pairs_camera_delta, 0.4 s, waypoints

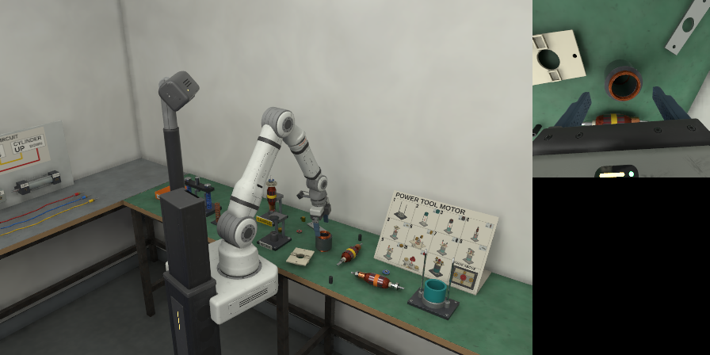R 240 212 2042, 15 86 48, 44 -50 75, 94. Base. Camera 1899, -3 -92 -38

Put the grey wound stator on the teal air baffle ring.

position x=+12 y=+61 z=+35 rotation rx=-6.4 ry=-2.3 rz=+6.3 | base forward=+0 left=+0 turn_left=+0.0
